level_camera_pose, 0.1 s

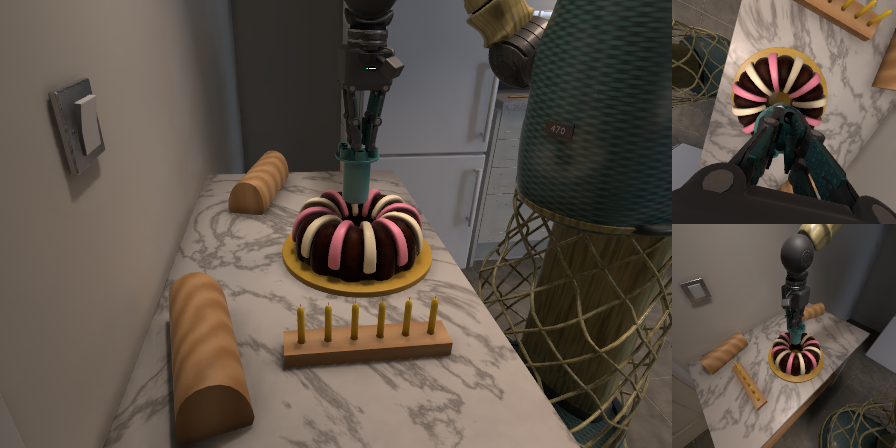R 47 217 751, -2 100 1, -97 -2 -25, 12. Base. Camera 462, 1 46 89, 100 -2 0
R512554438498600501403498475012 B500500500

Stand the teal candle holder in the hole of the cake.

R513556438499600501403499475009
